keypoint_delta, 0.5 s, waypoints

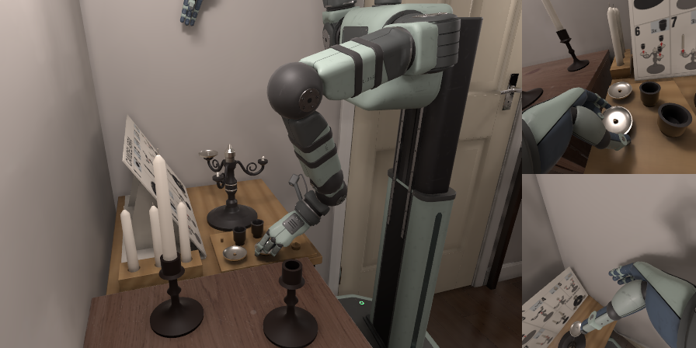R -196 -24 1071, -25 89 -39, -36 28 89, 81, tips 13 -10 103, 18 89 104, 3 90 105, -11 90 102. L 11 486 737, -42 84 34, 64 0 77, 35, tips 13 -6 105, 13 -70 105, 5 -37 62, -8 -34 55. Base. Camera 515, 0 38 93, 100 1 0

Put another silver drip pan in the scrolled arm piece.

R500500500500500500500500500 L494466503489499489511500515t500486499i501513499m500500495r500500496 B500500500
